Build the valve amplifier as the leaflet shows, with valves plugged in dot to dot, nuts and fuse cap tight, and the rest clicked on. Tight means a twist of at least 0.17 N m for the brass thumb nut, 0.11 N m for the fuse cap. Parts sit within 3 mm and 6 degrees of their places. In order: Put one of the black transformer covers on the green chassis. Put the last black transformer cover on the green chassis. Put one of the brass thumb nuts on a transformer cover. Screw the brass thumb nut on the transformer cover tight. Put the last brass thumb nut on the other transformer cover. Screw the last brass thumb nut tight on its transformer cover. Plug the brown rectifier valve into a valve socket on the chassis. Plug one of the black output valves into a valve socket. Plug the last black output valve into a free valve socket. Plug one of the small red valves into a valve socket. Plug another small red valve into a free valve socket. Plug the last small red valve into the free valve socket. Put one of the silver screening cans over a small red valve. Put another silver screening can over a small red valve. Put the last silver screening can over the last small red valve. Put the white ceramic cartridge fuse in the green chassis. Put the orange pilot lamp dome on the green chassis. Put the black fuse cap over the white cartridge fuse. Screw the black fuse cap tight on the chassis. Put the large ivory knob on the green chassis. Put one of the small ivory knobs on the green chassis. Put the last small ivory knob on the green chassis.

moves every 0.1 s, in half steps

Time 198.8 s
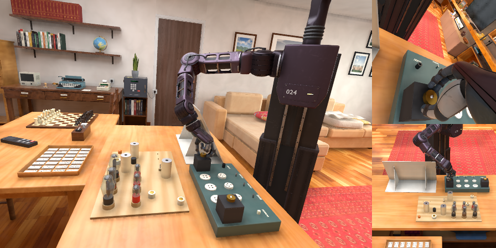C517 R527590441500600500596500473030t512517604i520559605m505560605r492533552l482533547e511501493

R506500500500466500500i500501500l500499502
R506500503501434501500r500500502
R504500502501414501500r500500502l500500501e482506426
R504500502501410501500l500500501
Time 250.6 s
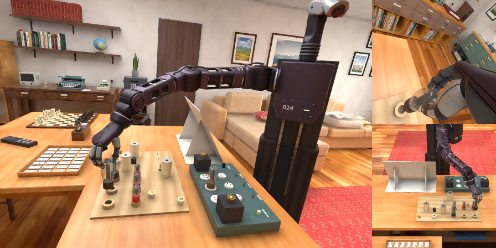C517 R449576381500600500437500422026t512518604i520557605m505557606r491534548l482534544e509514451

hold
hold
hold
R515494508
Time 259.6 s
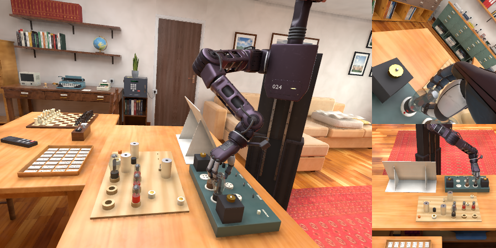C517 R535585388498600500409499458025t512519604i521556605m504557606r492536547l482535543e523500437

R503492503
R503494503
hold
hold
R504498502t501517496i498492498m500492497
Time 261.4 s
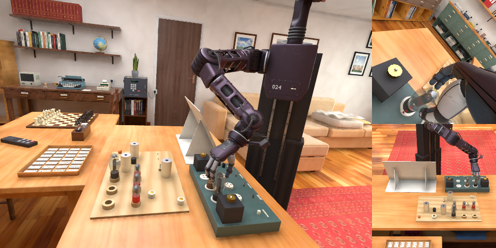C517 R535585389498600501409499458043t512511604i520567606m506567605r492534554l482533549e523500437

hold
R490484512r500500501l500500501
R472468526
R448466547500498500500e449462559
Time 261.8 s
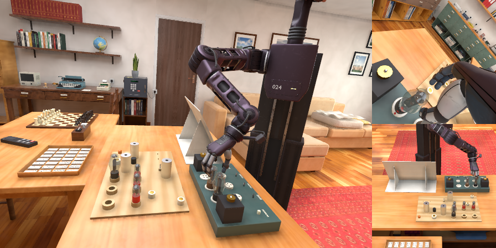C517 R531580392498600501409499458043t512511604i520567606m506567605r492534555l482533550e520497440

R429476562500494500500
R415486567500492500500
R409494567500492500500e437502614
R406500561500494500500
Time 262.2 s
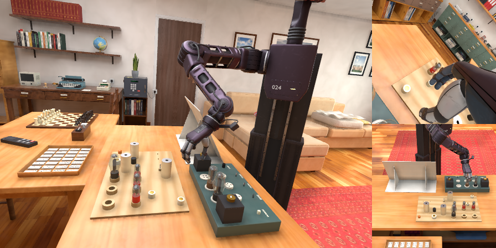C517 R513578404499600500411499454043t512511604i520567606m506567605r492534555l482533550e508492458

R404500555500494500500
R398498549500494500500
R394500545500492500500
R391500539500492500500
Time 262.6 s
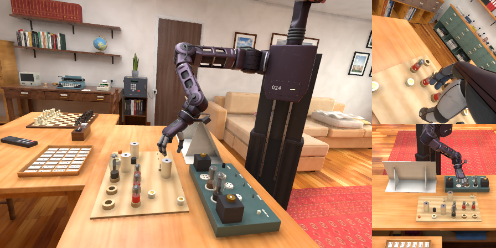C517 R492578414499600500414499449043t512511604i520567606m506567605r492534555l482533550e502493477

R393498532500494500500
R392498525500494500500
R392498520500494500500
R393500515500492500500
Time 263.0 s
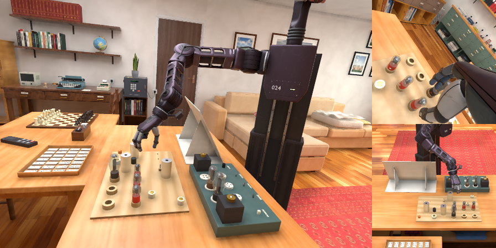C517 R469578418500600501416500445043t512511604i520567606m506567605r492534555l482533550e501493486

R398500511500492500500
R405502504500494500500
R418502500499496501500e507572469
R438504498499496501500
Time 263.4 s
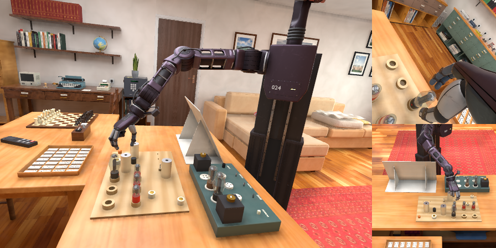C517 R449578417500600500419500441043t512511604i520567606m506567605r492534555l482533550e501496482

R457510510500498500500
R476510506
R494506500
R507502502
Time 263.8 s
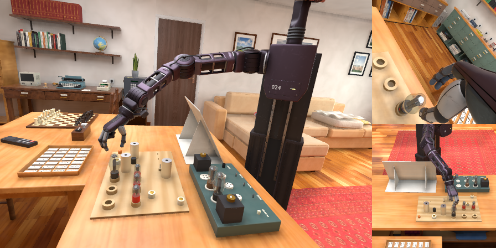C517 R441580418501600500420501441043t512511604i520567606m506567605r492534555l482533550e503504478

hold
hold
hold
hold
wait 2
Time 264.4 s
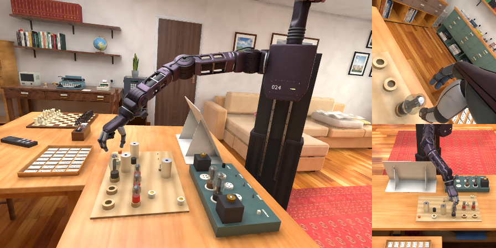C517 R441580418501600500420501441043t512511604i520567606m506567605r492534555l482533550e503504478

R518494505
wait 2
R521506505
R524520505500500503500
R521526505
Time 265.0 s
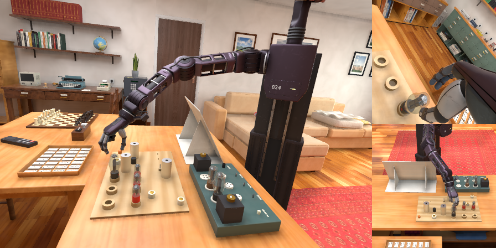C517 R442583418500600500420500441043t512511604i520567606m506567605r492534555l482533550e503506477

R520524506
R520522506
R520520506t500505501i500495500m500495500
R521514505500500500500
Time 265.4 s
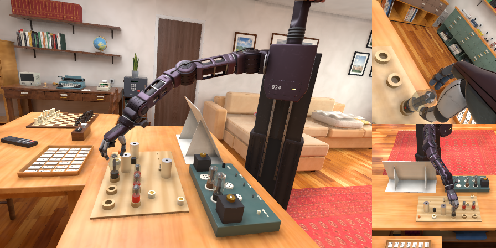C517 R441589418500600500420500441038t512514605i520565606m506565605r492534555l482533550e505510474

R521508508t500505500i500494500m500495500
R521500505t500505500i500494500m500495500
Rt500505500i500494500m500495500
Rt500504500i500494500m500494500
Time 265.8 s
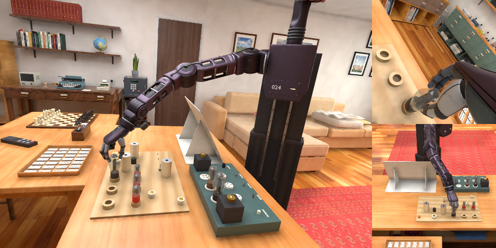C517 R441591417501600500420501440029t512518605i520559606m506559606r492534555l482533550e506513473

Rt501504499i500497499m500498499
R521492508t501512497i499495498m500496498r500500498l500500498
Rt502519495i499493498m499493497
Rt502519495i499491498m499492497r500500497l501500498
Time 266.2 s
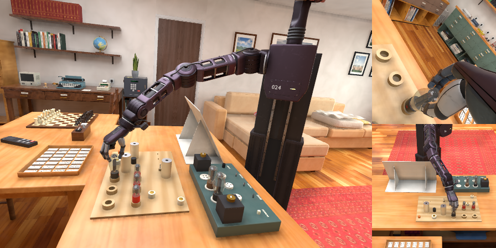C517 R441591418501600500420501440027t513519604i520558605m505559605r492534554l482533549e506513473

Rt502519495i499490498m500491497l501501498
Rm500491497r500500498
Ri498490497r500500498l500500498
Rr500500498l500500498
hold
Rr500500498l500500498
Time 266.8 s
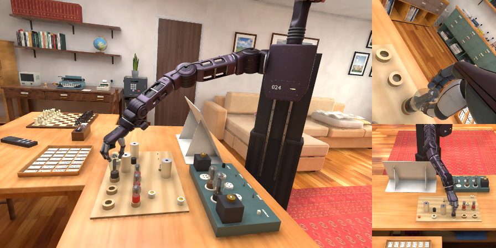C517 R441591418501600500420500440026t513519604i520558605m505559605r492534550l482534545e506513473

R521490508
hold
Rt501519495r500501499l500501499
R522490506
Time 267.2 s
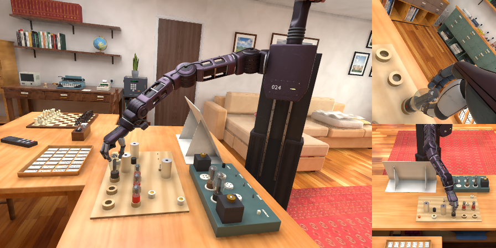C517 R441591418501600500420501440026t512519604i520557605m505559605r492534548l482534544e505513473

hold
hold
R521482505r500501499l500501499
R521474505
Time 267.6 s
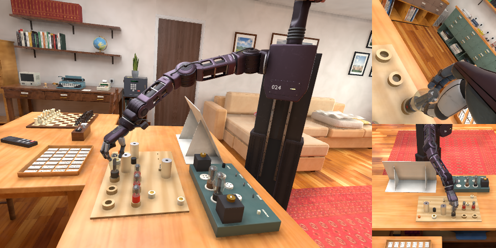C517 R441590418501600500420500440026t512519604i520557605m505559605r492535548l482535543e505512474

R520466506
R521462508501500501500
R520446506
R523432503e493466510
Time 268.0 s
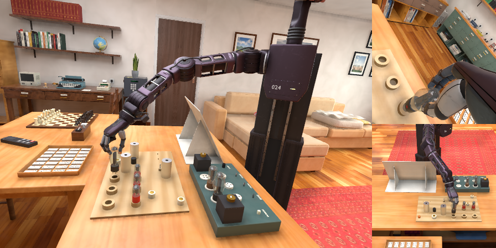C517 R442582418500600500420500440026t512519604i520557605m505559605r492535547l482536543e503507477

R535418500501496501500e491450517
R553412492501492501500
R583434483501492501500
R607466476500492500500
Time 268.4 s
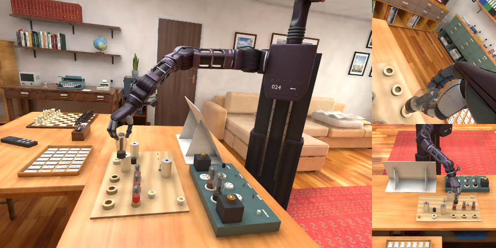C517 R449568415499600500422499437026t512519604i520557605m505559605r492535547l482536543e501495485

R622492475501490499500
R624504477501490499500e500498497
R625508484501490499500e500500492
R626508491500490497500e500502494
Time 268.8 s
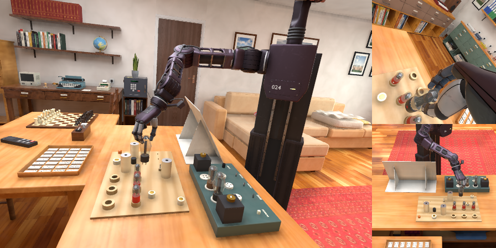C517 R475567410498600499427498432026t512519604i520557605m505559605r492535547l482536543e501493488

R624508501500490497500e500504497
R626508508501490499500
R624508515501490499500
R624508521501490499500
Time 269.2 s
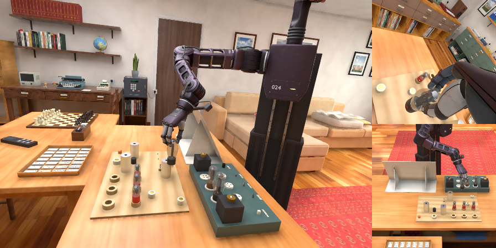C517 R499568411499600499432499427026t512519604i520557605m505559605r492535547l482536543e501494489

R621508529501490499500
R615508534501490499500
R608516538501490499500
R595524537501492499500e502516487
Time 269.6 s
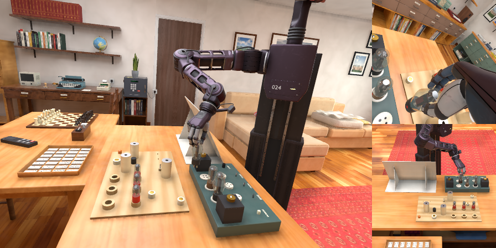C517 R520570418499600499436499423026t512519604i520557605m505559605r492535547l482536543e501498488

R571532529501492499500
R548534518
R528530512
R518524508
